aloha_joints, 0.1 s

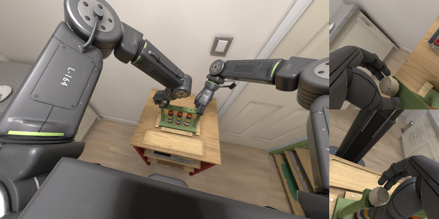R joints 102 19 -129 72 149 -80 -124, 487 -104 1009, 0 0 -100, -91 42 0, 37, tips 13 15 105, 20 64 105, 6 64 105, -8 34 55, -18 33 50. L joints 115 6 -136 100 95 -80 157, 486 103 1009, 0 0 -100, -29 -96 0, 35, tips 13 -15 104, 20 -63 105, 6 -64 105, -8 -34 56, -18 -33 50. Torso joints 807. Base. Head 12 54. Camera 127 14 1467, 57 12 -81, 21 -98 0
[2.006, 0.096, -2.369, 1.753, 1.656, -1.394, 2.737, 0.44, 0.013, -0.015, 0.104, 0.020, -0.063, 0.105, 0.006, -0.064, 0.105, -0.008, -0.034, 0.056, -0.018, -0.033, 0.050, 1.789, 0.336, -2.251, 1.257, 2.598, -1.399, -2.171, 0.45, 0.013, 0.015, 0.105, 0.020, 0.064, 0.105, 0.006, 0.064, 0.105, -0.008, 0.034, 0.055, -0.018, 0.033, 0.050, 0.807, 0.000, 0.000, 0.000, 0.210, 0.944]

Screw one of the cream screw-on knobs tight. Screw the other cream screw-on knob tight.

[2.006, 0.096, -2.369, 1.754, 1.656, -1.393, 2.735, 0.33, 0.013, -0.020, 0.104, 0.019, -0.058, 0.105, 0.006, -0.060, 0.105, -0.008, -0.033, 0.055, -0.018, -0.033, 0.049, 1.790, 0.336, -2.252, 1.259, 2.596, -1.398, -2.168, 0.34, 0.013, 0.019, 0.105, 0.020, 0.059, 0.105, 0.006, 0.059, 0.105, -0.008, 0.034, 0.055, -0.018, 0.033, 0.050, 0.807, 0.000, 0.000, 0.000, 0.209, 0.944]
